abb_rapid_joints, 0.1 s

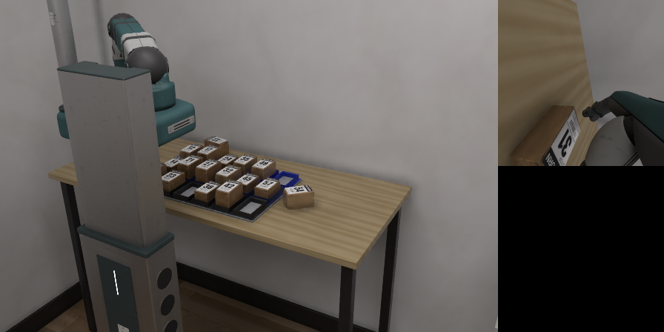R joints -54 74 96 -39 -53, 418 471 63, 60 2 -80, -7 100 -3, 96, tips 15 -20 118, 21 110 123, 5 114 122. Torso joints 862. Base. Camera -978 -1006 851, 76 50 -40, 54 -84 -3
MoveAbsJ [-54.5,73.9,96.0,-39.2,-52.7], vmax, fine, tool0;
g_MoveTo 96.0;
Set_thumb [15.4,-19.8,118.4];
Set_index [20.8,109.8,122.5];
Set_middle [4.6,113.8,121.6];
Set_torso [862.5];
Set_base [0.0,0.0,0.0];

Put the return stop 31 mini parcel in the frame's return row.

MoveAbsJ [-54.6,74.8,95.5,-40.2,-52.5], vmax, fine, tool0;
g_MoveTo 95.8;
Set_thumb [15.3,-19.9,118.3];
Set_index [20.9,113.3,119.7];
Set_base [0.1,0.0,0.0];
